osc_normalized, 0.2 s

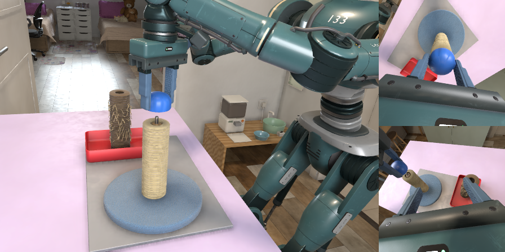R 541 -72 310, 69 36 -62, 46 -89 -1, 90. L 591 126 259, 0 0 -100, 87 49 0, 53. Base. Camera 734 688 466, -33 -85 -41, -94 33 8

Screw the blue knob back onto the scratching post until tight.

[0.000, -0.010, -0.001, 0.000, 0.000, 0.000, -0.64, -0.001, -0.010, -0.076, -0.003, 0.016, 0.001, 0.18, 0.000, 0.000, 0.000]
